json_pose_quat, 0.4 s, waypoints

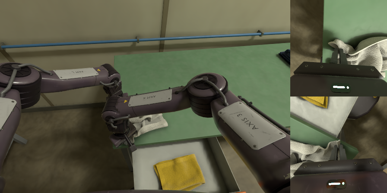R 382 90 815, 4 -5 -100, -64 77 -6, 6. L 557 130 819, 1 -8 -100, 19 -98 8, 5. Base. Head 0 52. Camera 130 1 1497, 61 0 -79, 0 -100 0
{"right": {"position": [0.382, 0.090, 0.815], "rotation": [0.011, -0.339, 0.940, -0.029], "gripper": 0.006}, "left": {"position": [0.557, 0.130, 0.819], "rotation": [0.040, 0.994, 0.097, 0.004], "gripper": 0.005}, "base": [0.000, 0.000, 0.000], "head": [0.000, 0.907]}

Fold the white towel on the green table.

{"right": {"position": [0.382, 0.089, 0.817], "rotation": [0.009, -0.340, 0.940, -0.029], "gripper": 0.000}, "left": {"position": [0.556, 0.132, 0.821], "rotation": [0.035, 0.994, 0.102, 0.003], "gripper": 0.004}}
